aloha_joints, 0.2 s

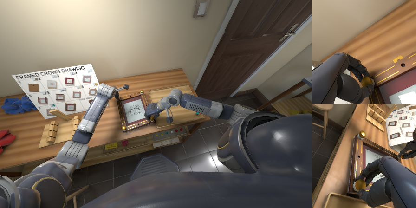R joints 56 53 -104 103 69 -53 -30, 384 -58 853, 1 0 -100, 23 97 1, 12, tips 10 35 123, 24 65 126, 6 60 125, -10 43 55, -22 42 51. L joints 26 38 -56 77 7 -70 41, 598 156 853, 0 0 -100, -99 -17 0, 15, tips 20 -31 124, 23 -63 125, 5 -60 125, -10 -43 56, -22 -42 51. Torso joints 619. Base. Head -13 57. Camera 100 -16 1467, 53 -12 -84, -22 -97 0
[0.461, 0.658, -0.980, 1.351, 0.128, -1.222, 0.714, 0.15, 0.020, -0.031, 0.124, 0.023, -0.063, 0.125, 0.005, -0.060, 0.125, -0.010, -0.043, 0.056, -0.022, -0.042, 0.051, 0.970, 0.929, -1.814, 1.795, 1.197, -0.927, -0.526, 0.13, 0.010, 0.035, 0.123, 0.024, 0.065, 0.126, 0.006, 0.060, 0.125, -0.010, 0.043, 0.055, -0.022, 0.042, 0.051, 0.619, 0.000, 0.000, 0.000, -0.227, 1.000]

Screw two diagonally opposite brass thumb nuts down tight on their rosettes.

[0.485, 0.655, -0.991, 1.352, 0.177, -1.183, 0.625, 0.00, 0.013, -0.060, 0.112, 0.021, -0.047, 0.119, 0.005, -0.049, 0.120, -0.010, -0.044, 0.056, -0.021, -0.041, 0.051, 0.968, 0.926, -1.820, 1.790, 1.192, -0.928, -0.522, 0.00, 0.020, 0.064, 0.110, 0.020, 0.044, 0.118, 0.006, 0.056, 0.124, -0.010, 0.042, 0.056, -0.022, 0.042, 0.051, 0.619, 0.000, 0.000, 0.000, -0.225, 0.999]
